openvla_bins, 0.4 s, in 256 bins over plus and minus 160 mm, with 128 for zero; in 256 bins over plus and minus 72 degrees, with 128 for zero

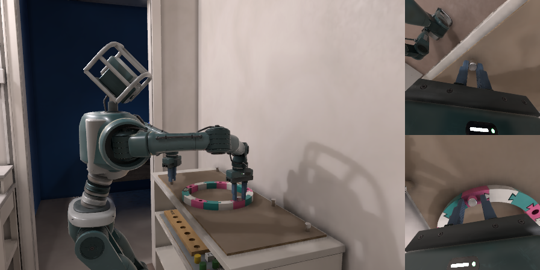R 158 267 1379, -1 99 14, -88 6 -47, 36. L -162 234 1701, -1 99 14, 53 -12 84, 19. Base. Camera 512, 0 -99 -14

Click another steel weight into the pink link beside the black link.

129 109 126 128 129 128 84 129 94 121 128 128 128 24 128 128 128
